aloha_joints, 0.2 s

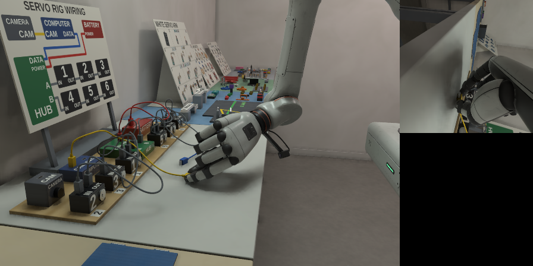R joints 24 41 131 -49 -79 -35, 589 12 23, 85 8 -51, -4 99 10, 0, tips 28 56 174, 32 88 179, 8 53 98, -14 52 85, -30 52 79. Torso joints 584. Base. Camera 402 775 344, 21 -94 -28, -98 -22 1
[0.415, 0.717, 2.291, -0.859, -1.384, -0.614, 0.00, 0.028, 0.056, 0.174, 0.032, 0.088, 0.179, 0.008, 0.053, 0.098, -0.014, 0.052, 0.085, -0.030, 0.052, 0.079, 0.584, 0.000, 0.000, 0.000]

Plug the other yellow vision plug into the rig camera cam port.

[0.415, 0.723, 2.289, -0.860, -1.385, -0.617, 0.00, 0.030, 0.064, 0.171, 0.031, 0.081, 0.176, 0.008, 0.053, 0.098, -0.014, 0.051, 0.086, -0.029, 0.052, 0.079, 0.584, 0.000, 0.000, 0.000]
